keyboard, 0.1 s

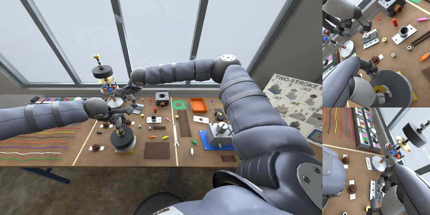R -180 414 441, 0 100 0, -81 0 59, 22, tips 17 21 107, 17 73 108, 6 43 74, -10 40 66, -21 39 60. L -207 469 316, 0 98 -21, 3 -21 -98, 44, tips 30 -17 124, 24 -76 126, 6 -77 125, -10 -41 66, -22 -39 59. Base. Head -24 45. Camera 1387, 0 71 71, 100 0 0

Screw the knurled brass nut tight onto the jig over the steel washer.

L> a6 w2 q3 z10 thumb -2 1 0
